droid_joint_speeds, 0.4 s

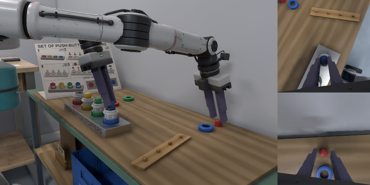R joints 83 36 -93 39 -95 64 -158, 684 -438 48, 30 -9 -95, -30 -95 0, 42. L joints 88 -12 -90 85 -103 74 -145, 374 -215 115, 14 -28 -95, -89 -45 0, 23. Torso joints 309. Base. Camera -78 -865 344, 65 72 -25, 75 -67 0

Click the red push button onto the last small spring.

[-0.06, -0.04, 0.01, -0.09, 0.02, -0.05, -0.05, 0.91, -0.05, -0.01, -0.06, -0.02, -0.04, -0.05, 0.00, 0.91, 0.000, 0.000, 0.000, 0.000]
